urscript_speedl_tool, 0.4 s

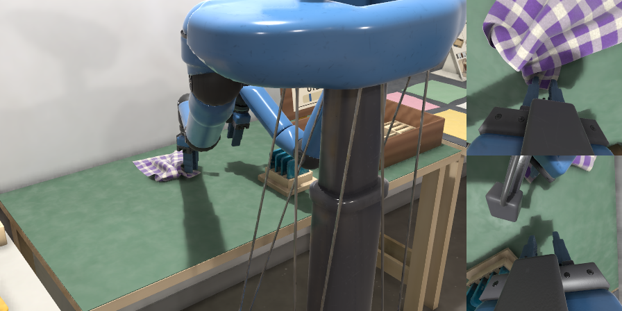R -6 762 1772, -16 96 22, -34 -27 90, 34. L -151 851 1736, -1 100 -2, 47 2 88, 23. Base. Camera 1678, 0 42 91, 100 1 0

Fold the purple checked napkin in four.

speedl(in_tool([0.000, 0.000, 0.000, 0.00, 0.00, 0.00]), a=5) # right
rq_move(162) # right
speedl(in_tool([0.003, 0.016, 0.008, 0.03, 0.00, 0.11]), a=5) # left
rq_move(180) # left
set_base([0.000, 0.000, 0.000])
